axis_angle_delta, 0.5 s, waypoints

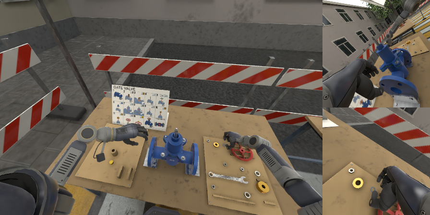R 587 -332 755, -2 19 -98, 100 8 -1, 16, tips 17 25 106, 17 69 108, 7 44 74, -10 40 66, -21 39 60. L 411 166 943, 22 -40 -89, -43 78 -45, 40, tips 15 -19 124, 21 -74 125, 4 -74 125, -12 -75 122, -28 -77 109. Base. Camera 113 13 1490, 70 12 -70, 17 -99 0

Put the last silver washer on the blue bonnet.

right position: 0.0 -0.1 -3.3; rotation: -0.47 -0.64 -0.60 0.8; gripper: 1.6; thumb: 0.0 0.0 0.0; index: 0.0 0.0 0.0; middle: 0.0 0.0 -0.1; ring: 0.0 0.0 0.0; little: 0.1 0.0 -0.1
left position: 0.0 0.1 0.0; gripper: 4.0; thumb: 0.0 0.0 -0.1; index: 0.0 0.0 0.0; middle: 0.0 0.0 0.0; ring: 0.0 0.0 0.0; little: 0.0 0.0 0.0
base: 0.0 0.0 0.0
